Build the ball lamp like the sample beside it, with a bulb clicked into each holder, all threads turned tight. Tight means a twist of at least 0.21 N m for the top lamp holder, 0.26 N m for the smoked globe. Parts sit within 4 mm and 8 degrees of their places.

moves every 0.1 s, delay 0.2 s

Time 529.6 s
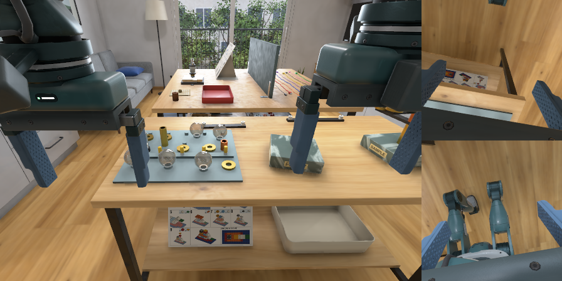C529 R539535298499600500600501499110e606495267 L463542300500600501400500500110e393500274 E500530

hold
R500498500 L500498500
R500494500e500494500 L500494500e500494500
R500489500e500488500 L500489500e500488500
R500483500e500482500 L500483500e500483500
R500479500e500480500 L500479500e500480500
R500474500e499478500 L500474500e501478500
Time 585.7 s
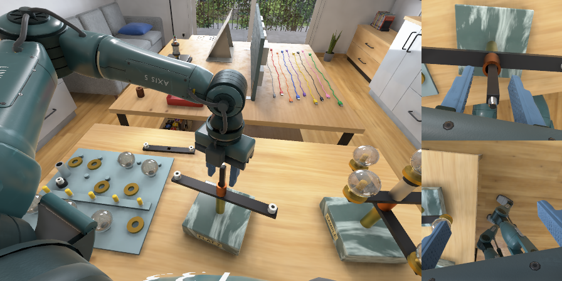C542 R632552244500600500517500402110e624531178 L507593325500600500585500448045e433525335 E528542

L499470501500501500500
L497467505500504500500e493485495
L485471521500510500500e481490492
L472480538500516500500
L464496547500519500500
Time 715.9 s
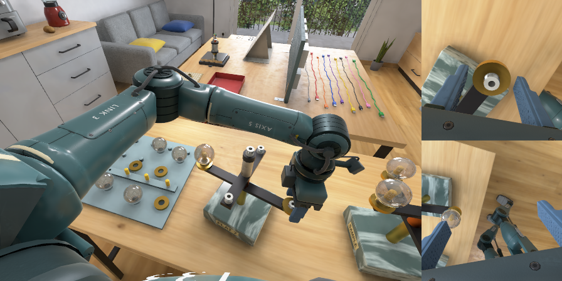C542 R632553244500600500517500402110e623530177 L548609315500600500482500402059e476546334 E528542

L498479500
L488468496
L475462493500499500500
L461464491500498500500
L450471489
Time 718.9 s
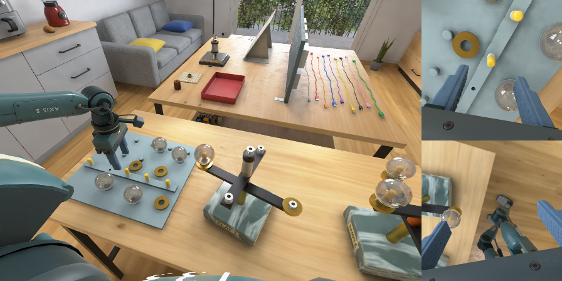C542 R632553244500600500517500402110e623530177 L429621362500600500495499400059e387542304 E528542

L500509501500500500471
L499519501
L499526500
L500529500
L500525500e506503510
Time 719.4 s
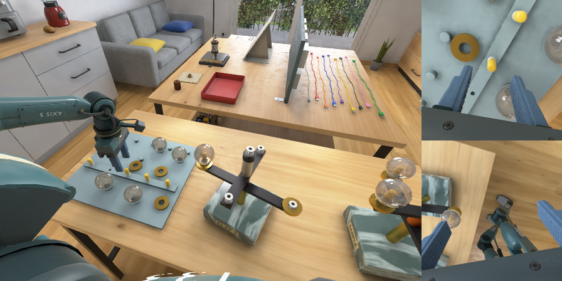C542 R632553244500600500517500402110e623530177 L429626362500600500495500400044e388542305 E528542

L500519500
L500509501
L500504499
hold
hold
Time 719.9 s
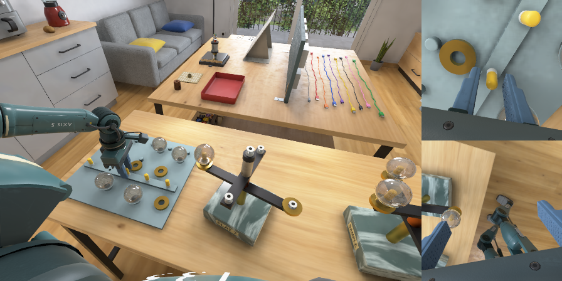C542 R632553244500600500517500402110e623530177 L429636363500600500495500400030e390544309 E528542

L500500500500500500471
hold
hold
hold
hold
hold
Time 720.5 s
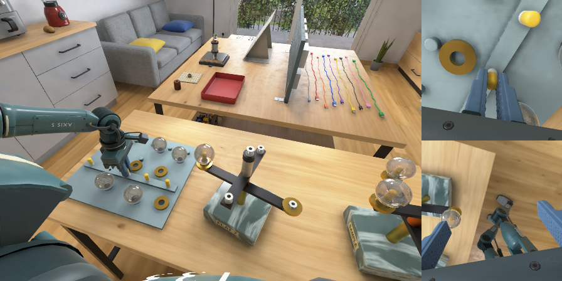C542 R632553244500600500517500402110e623530177 L429636363500600500495500400012e390544309 E528542

L500493500
L501483500
L509472496500497500500
L524464490500493499500
L536462484499491500500
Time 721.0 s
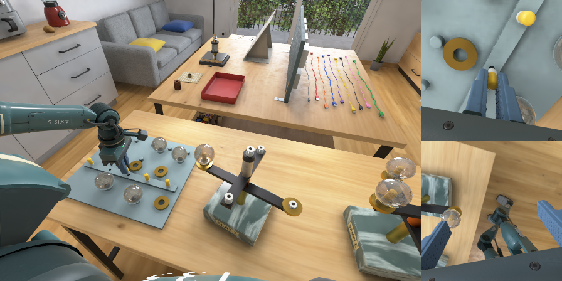C542 R632553244500600500517500402110e623530177 L429631362500600500496500400012e390543307 E528542

L544464479499490500500
L548466476499490500500
L549467475500490500500
L548467474500490500500
L546467472499490500500
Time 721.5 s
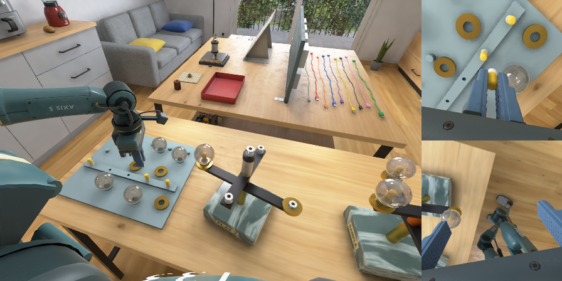C542 R632553244500600500517500402110e623530177 L451611352500600500513500401012e390541308 E528542

L545467471499489500500e520494522
L545466470499489500500e525492525
L545467470500489500500e530491527
L545469470500489500500e537491527
L548472470499489500500e545489529
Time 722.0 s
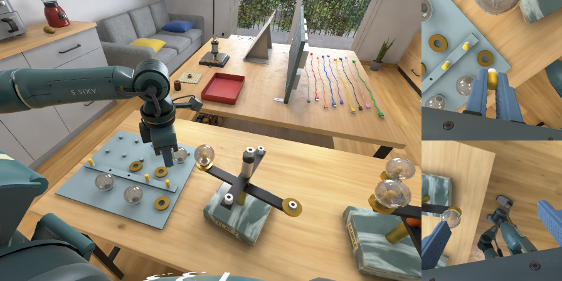C542 R632553244500600500517500402110e623530177 L476593336500600500532500405012e400540319 E528542

L551477471499490500500e552489528
L554486474500490500500e558490525
L558495478500489499500e562492520
L560504483499489499500
L560514487499489499500
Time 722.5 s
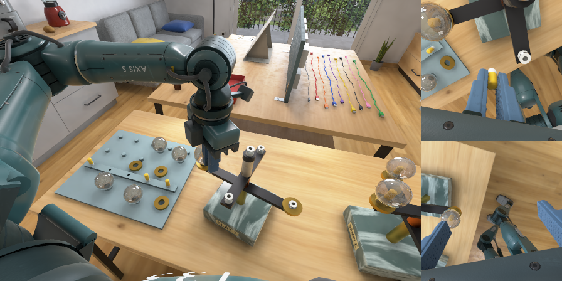C542 R632553244500600500517500402110e623530177 L503581321500600500550501413012e426534334 E528542

L558522491500490500500
L556526495501490499500
L548527498501491499500
L536524500500493499500
L522518501500495499500
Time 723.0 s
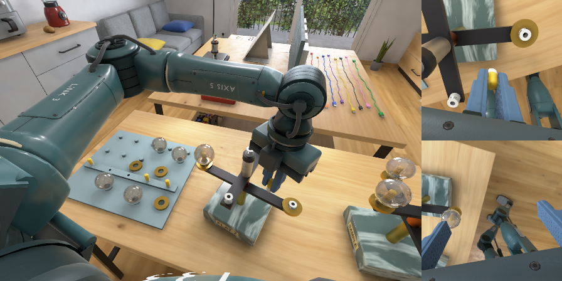C542 R632553244500600500517500402110e623530177 L534590315500600500566500424012e460536338 E528542

L510509501
hold
hold
hold
hold
L508503501
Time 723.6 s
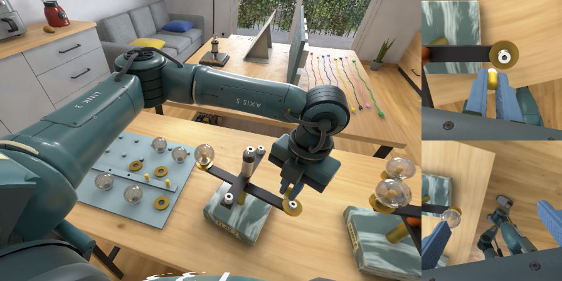C542 R632553244500600500517500402110e623530177 L543596315501600500570500428012e470540336 E528542

L515506501
L514509500
L508511499
L503507499500500500500
L501502500
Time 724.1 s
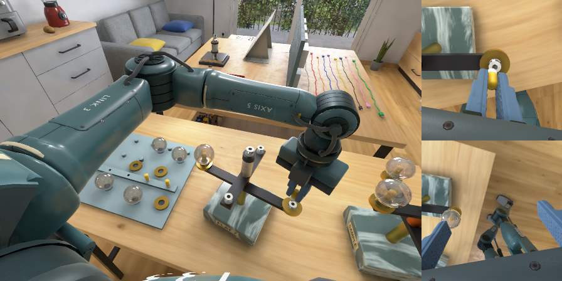C542 R632553244500600500517500402110e623530177 L547599315500600500570500428012e474541335 E528542

hold
hold
L500501500
L500503500
L500505500
L500505500
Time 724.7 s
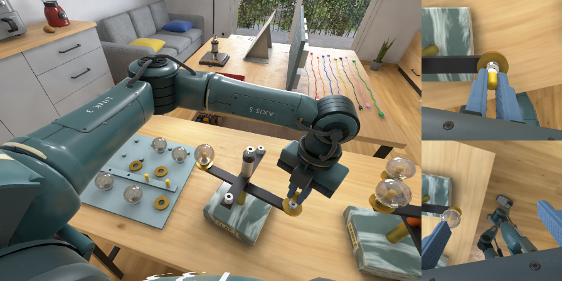C542 R632553244500600500517500402110e623530177 L548601315500600500570500428012e475542334 E528542

L500500500
hold
hold
hold
hold
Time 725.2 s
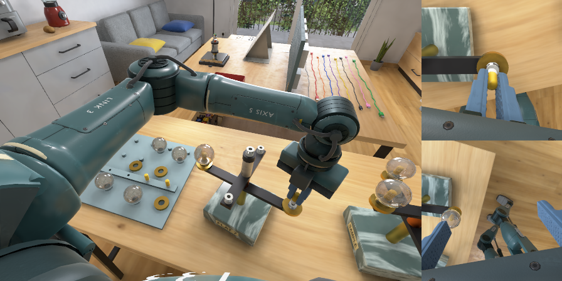C542 R632553244500600500517500402110e623531177 L548601315500600500570500428012e475542334 E528542

hold
L500501500
L500502500
L500502500
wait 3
L500500501
L500501501
L500503501
L500506501
L500507501
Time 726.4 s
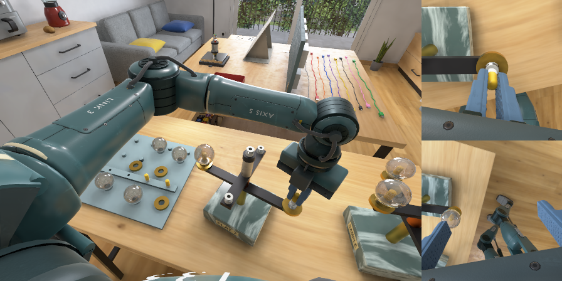C542 R632553244500600500517500402110e623530177 L548602315500600500570499428012e475543334 E528542

L500505501
L500500500
hold
hold
hold
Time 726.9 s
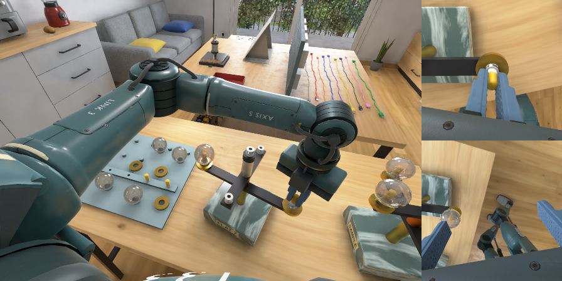C542 R632553244500600500517500402110e623530177 L548603315500600500570500428012e475543334 E528542

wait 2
L500505501
L500509501
L499513501
L499516501
L499517501
hold
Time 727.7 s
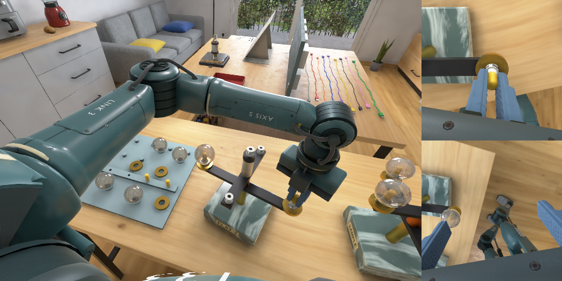C542 R632553244500600500517500402110e624531177 L549603315501600500570500428012e475544335 E528542

hold
L499512501
L499507501
L500503501
L500499501
L500498501
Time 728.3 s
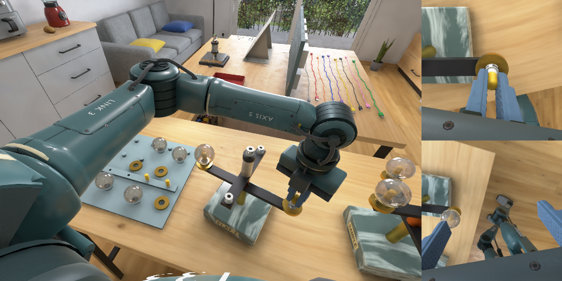C542 R632553244500600500517500402110e623531177 L548603315500600500570500428012e475544334 E528542

hold
hold
L500499501500500500518
hold
hold
hold
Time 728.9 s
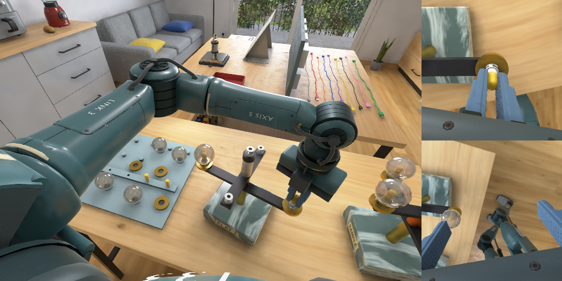C542 R632553244500600500517500402110e623530177 L548603315500600500570500428016e475543334 E528542

L500501500
hold
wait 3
L500490500500500500540
L498479500500499500540
L490471498500497500540
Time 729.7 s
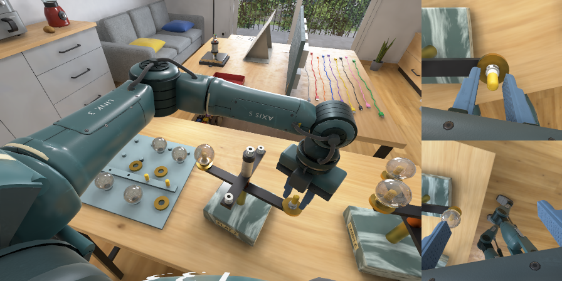C542 R632553244500600500517500402110e623530177 L548603315500600500570500428030e475543334 E528542

L478469495500495500534
L461473493500491500500
L446480491500489501500
L439486492500488501500
L437492494499487501500
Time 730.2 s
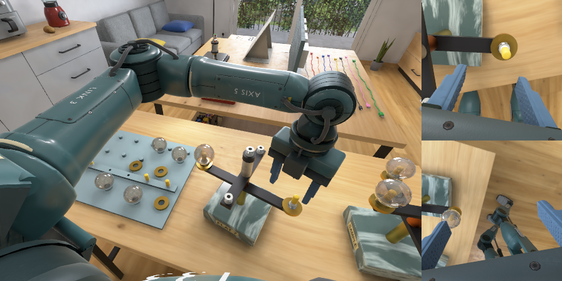C542 R632553244500600500517500402110e623530177 L538589313501600500575500434067e466537337 E528542

L437498499499487501500
L437503504500488500500
L439510510500488500500
L441517515499487501500
L445523520499487501500
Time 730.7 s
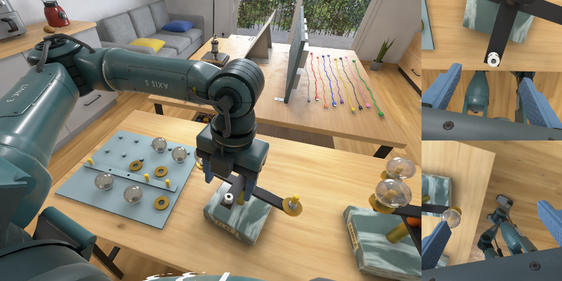C542 R632553244500600500517500402110e623531177 L505586312501600500588500453074e433536336 E528542

L448526524500488501500
L450528525500488501500
L451530526500488501500
L451530526500488500500
L450530525501488500500
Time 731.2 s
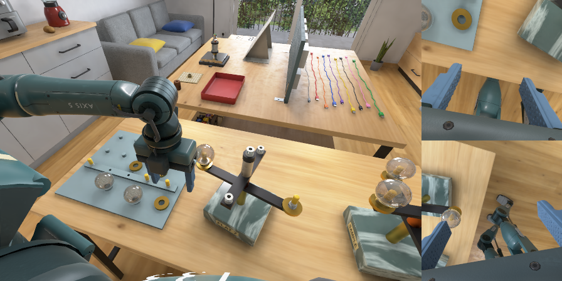C542 R632553244500600500517500402110e623531177 L476598323500600500597500475074e400541319 E528542

L451529522501488500500
L454527520500488500500
L461522517500490501500
L471516513501493501500
L484508506
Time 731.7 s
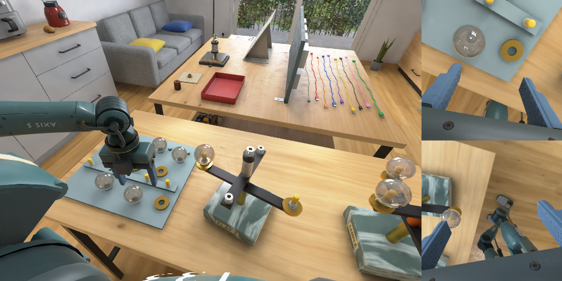C542 R632553244500600500517500402110e623531177 L449614336501600499600499498074e385540301 E528542

L495502502500499500500
L500500500
hold
L501502500
L501510500
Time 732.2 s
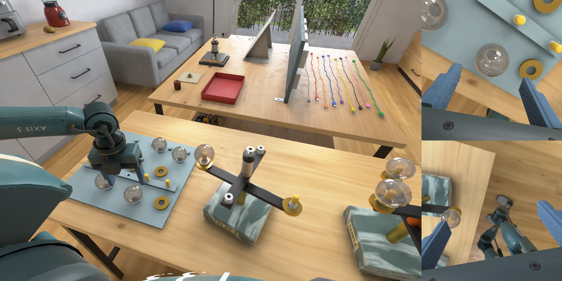C542 R632553244500600500517500402110e623530177 L441618339500600500600500504074e383539297 E528542

L500520501
L500528501
L501531500
L500527499
L500520499
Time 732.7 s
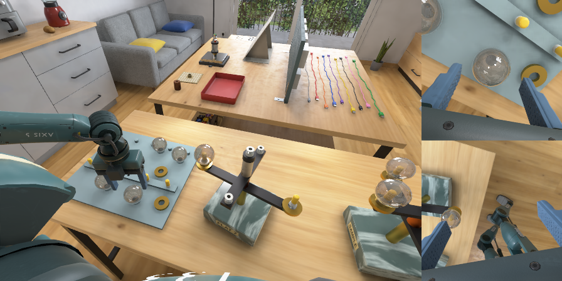C542 R632553244500600500517500402110e623530177 L441626340500600500600500504074e384541300 E528542

L500511500
hold
hold
hold
hold
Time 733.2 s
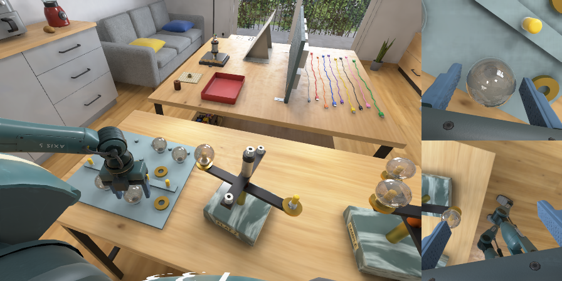C542 R632553244500600500517500402110e623530177 L441635339500600500600500504074e386543303 E528542

L500500500500500500478
hold
hold
hold
hold
hold
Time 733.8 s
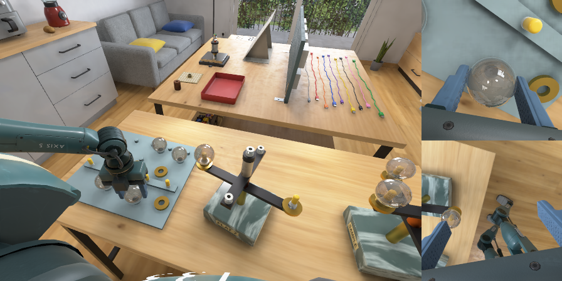C542 R632553244500600500517500402110e623530177 L441635339500600500600500504057e386543303 E528542

L500498500500500500493
L500489500500500500504
L503477500500499500500
L514466497500496500500
L526459492500494500500
L537458489500493500500
L544460487500492500500e514501522
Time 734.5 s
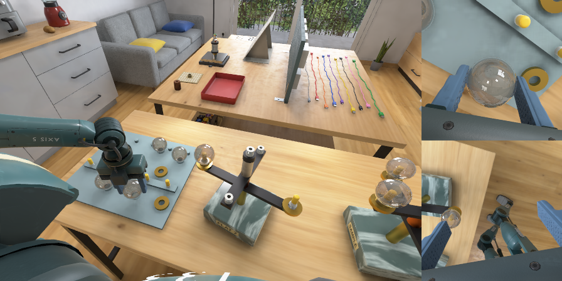C542 R632553244500600500517500402110e623530177 L444626339500600500600500507057e385541301 E528542

L547462485499492500500e522500530
L548464484499492500500e527498533
L549465483500492500500e532497535
L549465482500492500500e538494536
L549466482500492500500e545492536
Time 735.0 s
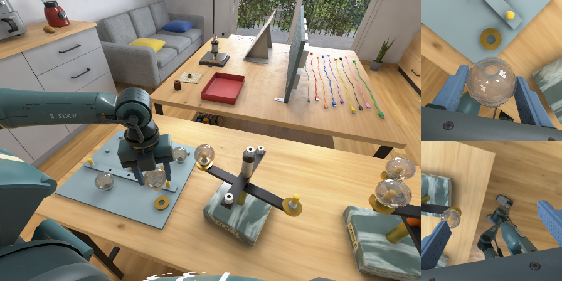C542 R632553244500600500517500402110e623531177 L467604331500600500598500521057e394541313 E528542

L550468482499492500500e551490533
L552471481499492500500e556486530
L553474481500492500500
L555479481500491500500
L557485482500491500500
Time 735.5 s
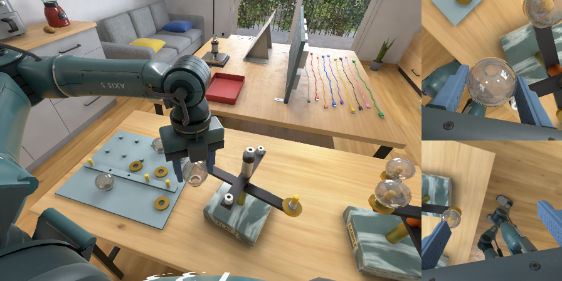C542 R632553244500600500517500402110e623531177 L494587321500600500594500535057e420536331 E528542

L559493483500492499500
L561500484500492499500
L559506486500492499500
L556510488500493499500
L546511491500494499500
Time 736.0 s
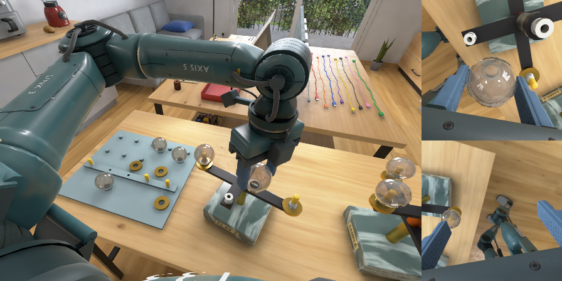C542 R632553244500600500517500402110e623530177 L525579311499600500587501550057e455531338 E528542

L534510493500496499500
L518507497500498499500
hold
hold
hold
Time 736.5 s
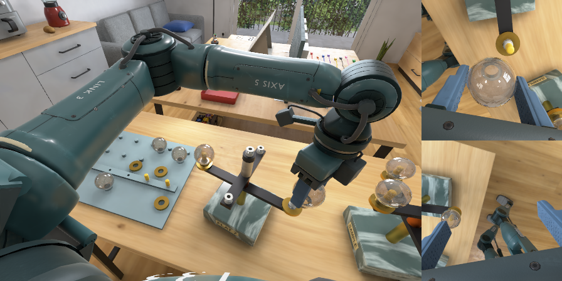C542 R632553244500600500517500402110e623530177 L547584306500600500582500558057e476533334 E528542

L500500500
hold
L501502505
L502505513
L503509518
L503513518
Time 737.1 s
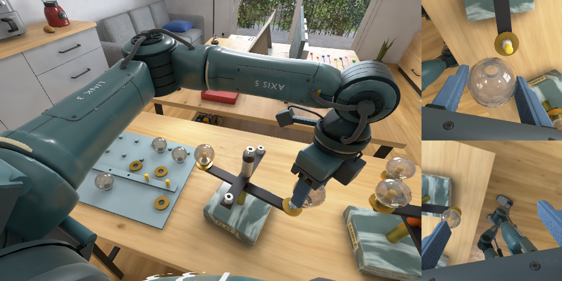C542 R632553244500600500517500402110e623530177 L547585307500600500582500557057e476533334 E528542

L502517513501500500500
L501521507
L500522502
L500521500
L500517500
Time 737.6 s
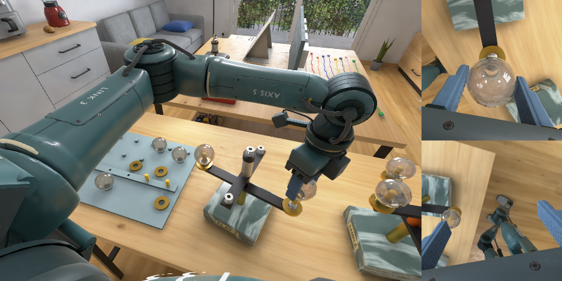C542 R632553244500600500517500402110e623531177 L548593315500600500582500557057e475537334 E528542

L500510500
L500504500
L500503500
L500503500
hold
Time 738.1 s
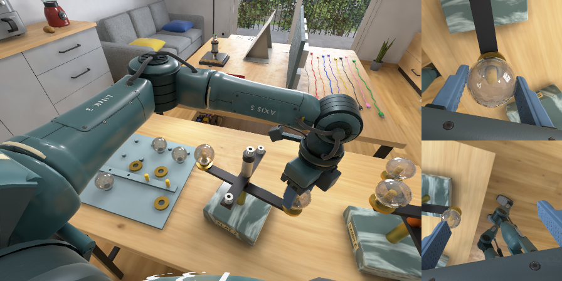C542 R632553244500600500517500402110e623530177 L548600315500600501582500558057e475541334 E528542

hold
L500501500500506500500
L500501500500516500500
L500501500500532500500
L500501500500546500500
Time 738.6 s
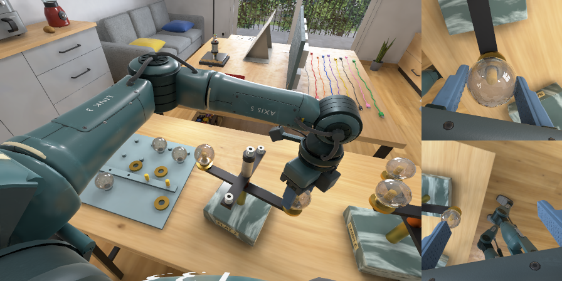C542 R632553244500600500517500402110e623530177 L548600315500600501585500552057e475541334 E528542

L500501500500553500500
L500501500500554500500
L500501500500554500500e501495500
L500501500500555500500
L500501500500555500500
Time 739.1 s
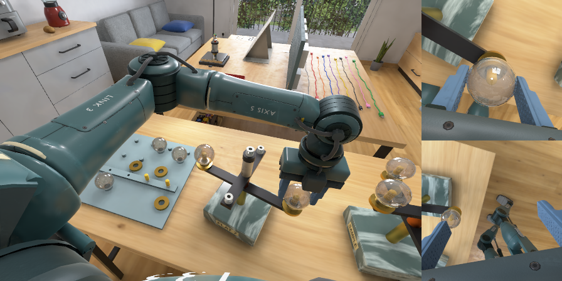C542 R632553244500600500517500402110e623530177 L548600315500600501595500468057e475541334 E528542

L500501500500554500500
L500501500500554500500
L500501500500552500500
L500501500500539500500
L500501500500526500500
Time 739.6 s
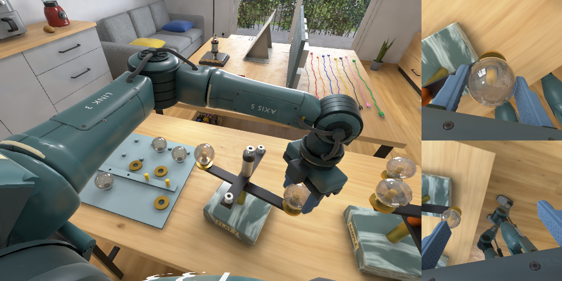C542 R632553244500600500517500402110e623530177 L548600315500600501523501403057e475539334 E528542

L500501500500520500500
L500501500500518500500
L500501500500517500500
L500501500500520500500
L500501500500533500500
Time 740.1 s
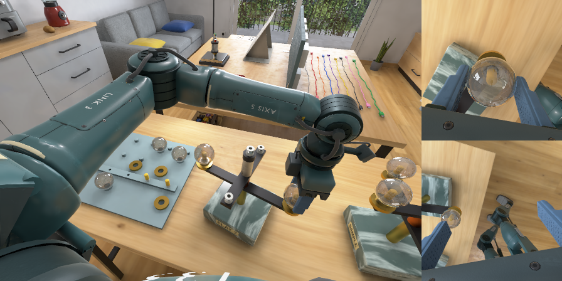C542 R632553244500600500517500402110e623530177 L548600315500600501477501403057e476539334 E528542

L500501500500546500500
L500500500500553500500
L500500500499554500500
L500500500499554500500
L500500500500554500500
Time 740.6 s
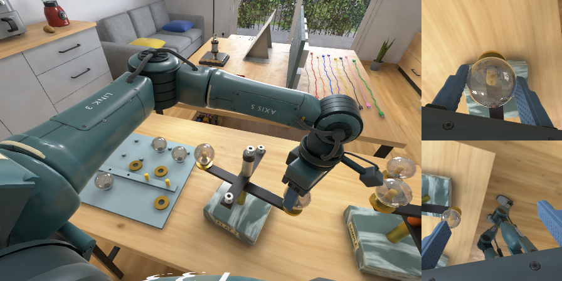C542 R632553244500600500517500402110e623530177 L548600315500600501417500445057e475539334 E528542

L500500500500554500500
L500500500500554500500
L500500500500554500500
L500499500500554500500
L500498500500555500500
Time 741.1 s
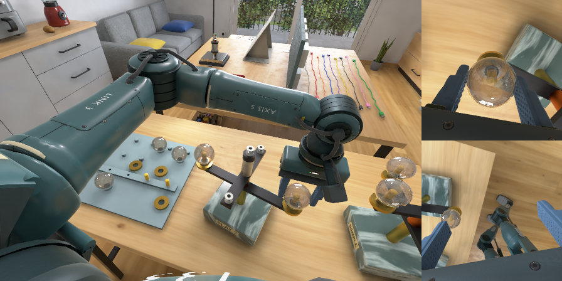C542 R632553244500600500517500402110e623530177 L548600315500600500409500541057e475540334 E528542

L500498500500551500500e500495500
L500498500500532500500
hold
hold
hold
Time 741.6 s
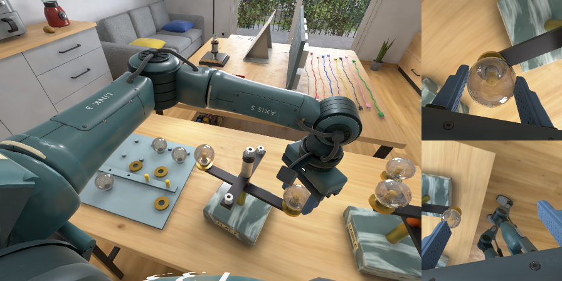C542 R632553244500600500517500402110e623531177 L548601314500600501464499593057e476539334 E528542

L500499500500494500510
L500500500500484500509
L500500500500468500500
L499501500500454500500
L500501500500448500500
